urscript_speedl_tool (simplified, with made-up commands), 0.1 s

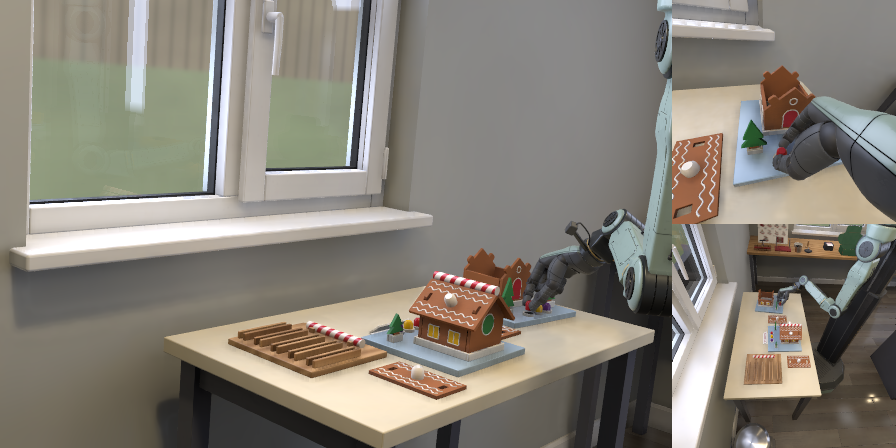R 477 454 1878, -47 88 -9, -19 0 98, 4, tips 19 41 148, 21 74 150, 8 54 75, -13 51 67. Base. Camera 501, 1 17 99, 100 -8 0

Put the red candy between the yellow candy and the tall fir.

speedl(in_tool([0.005, 0.000, 0.008, -0.03, 0.09, 0.00]), a=5)
rq_move(255)
set_thumb([0.000, 0.000, 0.000])
set_index([0.000, 0.000, 0.000])
set_middle([0.000, 0.000, 0.000])
set_ring([0.000, 0.000, 0.000])
set_base([0.000, 0.000, 0.00])
